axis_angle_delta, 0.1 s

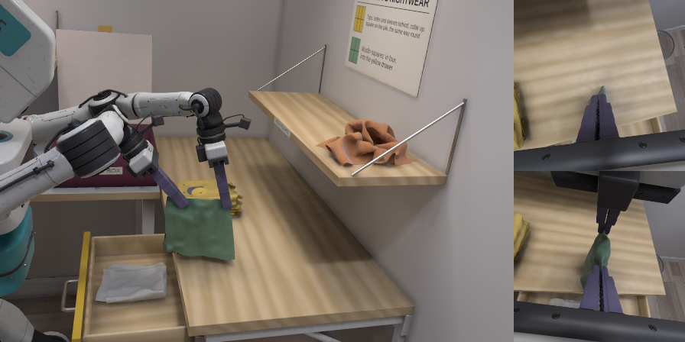R 500 -49 968, 64 -12 -76, -11 -99 7, 3. L 609 -59 968, 24 -10 -97, -10 -99 8, 3. Base. Camera 343 -1171 1504, 27 89 -36, 96 -26 9

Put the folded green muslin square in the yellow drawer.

right position: -2.1 -2.0 0.1; rotation: -0.62 0.78 0.10 3.2; gripper: 0.2
left position: -2.2 -1.9 0.1; rotation: -0.68 0.72 0.15 2.9; gripper: 0.4
base: 0.0 0.0 0.0
